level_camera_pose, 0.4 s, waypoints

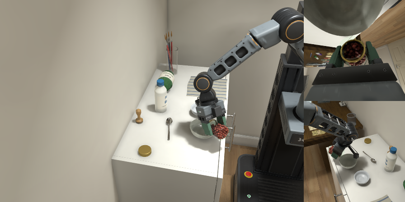R 216 711 795, 24 88 -40, 87 -1 50, 58. Camera 790, -2 58 81, 100 4 0
R554678449524588460587499550058

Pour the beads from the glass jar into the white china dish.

R552676450528578444590499543047
